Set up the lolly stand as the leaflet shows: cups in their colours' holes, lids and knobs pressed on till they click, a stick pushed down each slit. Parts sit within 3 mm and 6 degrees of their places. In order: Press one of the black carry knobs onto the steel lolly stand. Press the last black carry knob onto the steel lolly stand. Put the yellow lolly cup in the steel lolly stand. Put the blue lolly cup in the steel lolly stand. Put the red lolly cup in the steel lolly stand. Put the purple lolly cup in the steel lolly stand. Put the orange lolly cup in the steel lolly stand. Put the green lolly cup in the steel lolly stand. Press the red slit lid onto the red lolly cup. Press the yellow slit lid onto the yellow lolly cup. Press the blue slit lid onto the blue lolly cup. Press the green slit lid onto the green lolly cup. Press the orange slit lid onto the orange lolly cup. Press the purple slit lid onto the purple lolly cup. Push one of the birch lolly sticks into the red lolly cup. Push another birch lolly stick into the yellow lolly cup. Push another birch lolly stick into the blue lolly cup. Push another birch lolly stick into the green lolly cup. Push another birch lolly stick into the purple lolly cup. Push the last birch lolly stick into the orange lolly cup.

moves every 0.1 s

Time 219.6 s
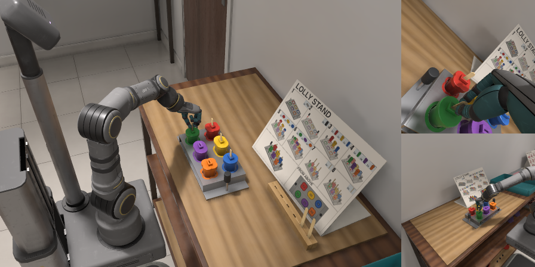C543 R495727514504600500598496517000t513529605i514547607m506537556e440658437

Rt500492500i499510499m500500505
Rt500496500
Ri499501499
Rm500500501
R500493500
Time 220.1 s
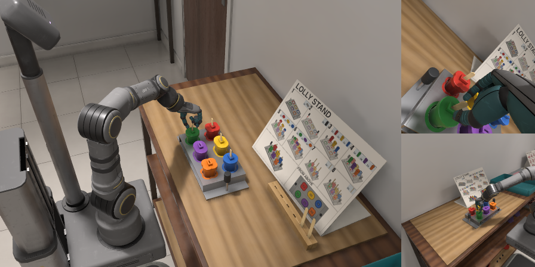C543 R495727514504600500598496517012t513522605i513557605m506537562e440658437

R501482499
R507475493500500499500
R517474481
R530480468
R540486458
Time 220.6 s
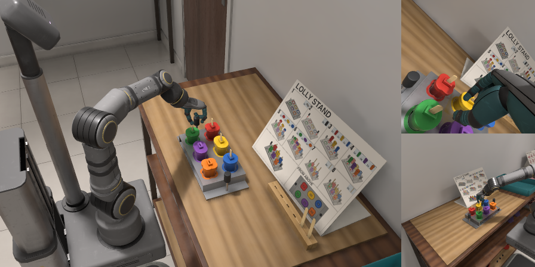C543 R501718508505600500598495517012t513522605i512557605m506537562e438658433

R546491451
R549494448
R550496447e498501485
R550498447
R549499447500499499500
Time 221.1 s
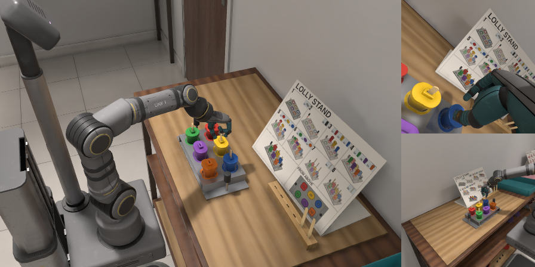C543 R520716486505600500598495517012t513522605i512557605m506537562e436658426

R549500447
R549500447
R550501447
R550502447
R550503446
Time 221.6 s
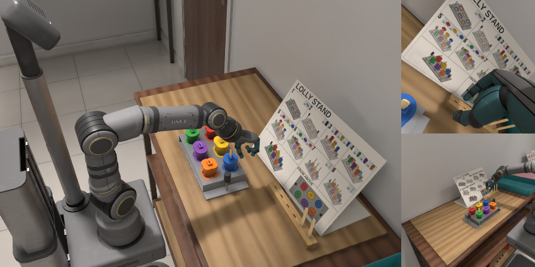C543 R538717467505600501598495518012t513522605i512557605m506537562e440658427

R550503446
R550503447500499499500
R549504447
R549505447
R549506447
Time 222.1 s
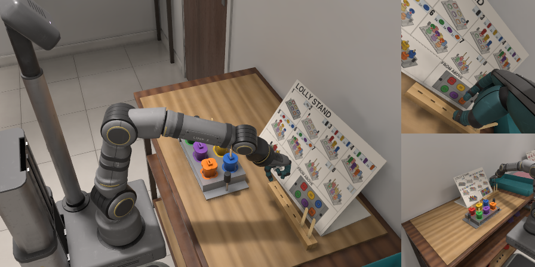C543 R559718442505600501598495519012t513522605i512557605m506537562e453659437

R550507448
R547508451
R541510457501499499500
R529510468
R517507482
